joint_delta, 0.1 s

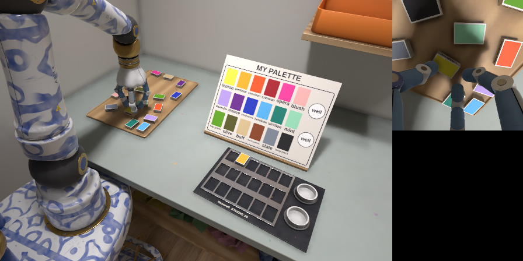R joints -20 2 -16 123 1 55 98, 395 25 43, 1 0 -100, -7 -100 0, 29, tips 0 -37 147, 13 8 147, -13 7 147. Torso joints 371. Base. Camera -199 -407 540, 72 26 -64, 37 -93 4

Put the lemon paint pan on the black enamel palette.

R500499499503499499536501t500500500i500500500m501500500
